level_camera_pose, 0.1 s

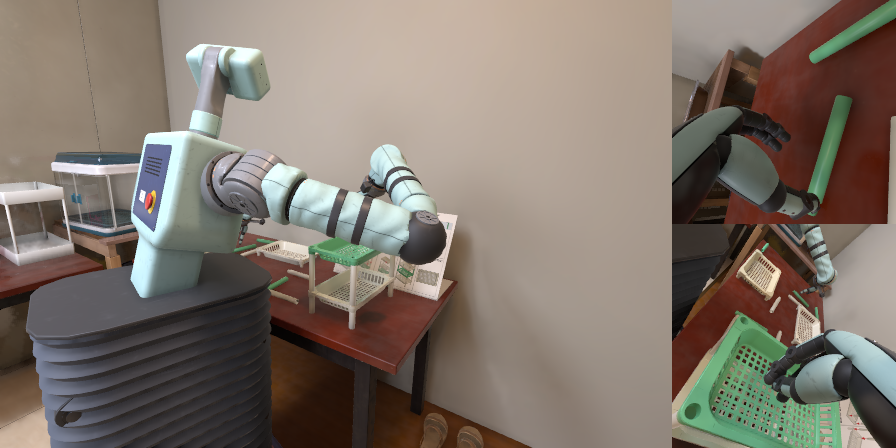R 58 220 868, 1 100 0, -64 1 77, 0, tips 13 46 102, 23 44 104, 4 38 100. L -442 445 1464, -24 97 -9, 36 0 -93, 58, tips 12 -4 105, 20 -75 105, 5 -74 105. Base. Camera 1109, 0 24 97, 100 -2 0
R515555467501600500436501577000t500500500i500500500m500500500 L389611616476597491536500407058t500500500i500500500m500500500 B500500500

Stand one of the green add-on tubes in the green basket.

R515555467501600500436500577000t497494502i500501500m499504503 L390612616476597491536500407052t500496500i500504500m500504500
